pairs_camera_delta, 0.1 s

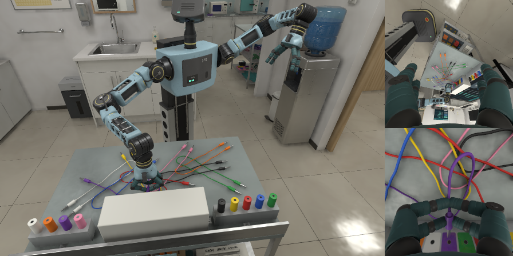R -174 245 859, 2 85 53, 99 -8 10, 0, tips 19 -4 107, 19 6 107, -19 11 107, -19 -10 106. L 410 -292 987, -32 88 33, 57 46 -67, 112, tips 19 66 131, 19 -66 131, -19 -66 131, -19 66 131. Base. Camera 734, -1 -82 -57

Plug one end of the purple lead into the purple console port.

R: position x=+0 y=+2 z=-4 rotation rx=+0.6 ry=-0.4 rz=-0.3 grip=+1 thumb thumb_x=+0 thumb_y=+15 thumb_z=-14 index index_x=+0 index_y=-22 index_z=-24 middle middle_x=+0 middle_y=-22 middle_z=-23 ring ring_x=+0 ring_y=+21 ring_z=-23 | L: position x=+0 y=+0 z=+0 rotation rx=+0.0 ry=+0.1 rz=+0.1 | base forward=+0 left=+0 turn_left=+0.0
